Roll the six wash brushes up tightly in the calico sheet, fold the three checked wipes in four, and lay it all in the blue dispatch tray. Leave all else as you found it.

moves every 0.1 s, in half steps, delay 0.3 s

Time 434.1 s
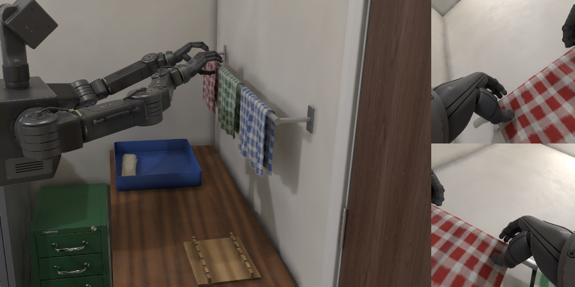C519 R503586698580532551533406507033t513517604i518562605m503563605r490563602l477565592e455596597 L494586742594534507467594493031t513482604i517438605m504437605r489436603l477435592e383616704

hold
hold
Rt500504500i500494500m500495500r500494500l500495500 Lt500496500i500506500m500505500r500506500l500504500
hold
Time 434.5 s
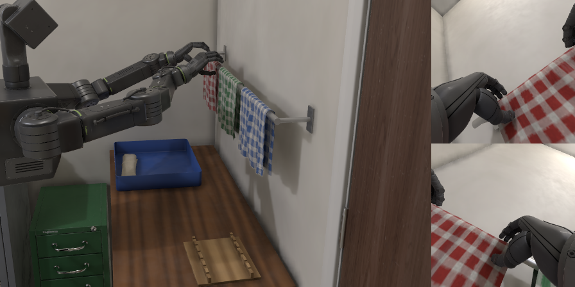C519 R504586698580532552533406507034t512516604i518562606m503563605r490563602l477565592e455596597 L495586743594534507467594493034t513484604i518437606m504437605r489436603l477435592e385616704

Rt500504500i500494500m500495500r500494500l500495500 Lt500496500i500506500m500505500r500506500l500504500
Rt500504500i500494500m500495500r500494500l500495500 Lt500496500i500506500m500505500r500506500l500504500
Rt500504500i500493500m500495500r500494500l500495500 Li500506500m500505500r500506500l500505500
Rt500504500i500493499m500494500r500494499l500495500 Lt500496500i500507499m500506499r500507499l500505500
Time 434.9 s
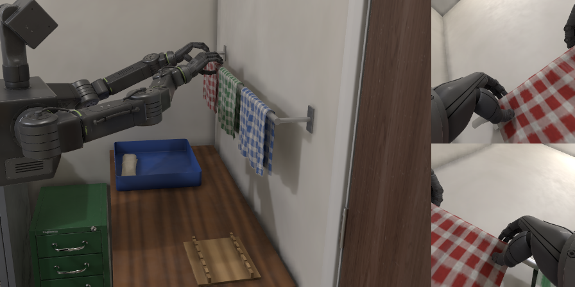C519 R504586698580532552533406507027t513519604i518558606m503559605r490558602l477561592e455596597 L495586742594534507467594493026t513481604i518442606m504441605r489442603l477438592e385616704

Rt500504500i500491499m500494499r500493499l500495500 Lt500496500i500508499m500506499r500507499l500505500
Rt500504500i500491499m500493499r500492499l500495500 Lt500496500i500508499m500506499r500508499l500505500
Rt500505500i499496499m500493499l500495500 Lt500496500i500508499l500506500
R498504499499500502500t500505500m500492499r501498499l500495500 Lt500496500i500503499m500506499r501503499l500506500
